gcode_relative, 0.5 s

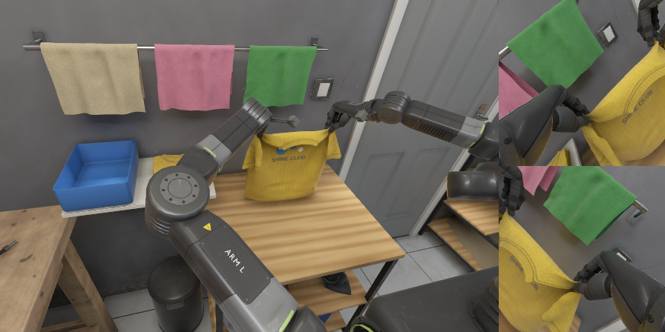R 683 -127 338, 39 14 -91, 85 32 41, 0, tips 16 39 125, 23 52 126, 5 49 126, -13 47 122, -28 49 110. L 682 129 333, 38 -14 -91, -85 32 -41, 0, tips 16 -39 126, 22 -53 127, 4 -53 127, -13 -47 122, -28 -49 109. Base. Camera -32 375 731, 78 -24 -58, -25 -97 6

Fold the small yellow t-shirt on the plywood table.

T1 G91 G1 X-40.3 Y0.7 Z-35.3 A-1.6 B4.0 C-0.6 S0.0
T2 G91 G1 X-40.7 Y-0.1 Z-34.2 A1.5 B4.2 C0.6 S0.0
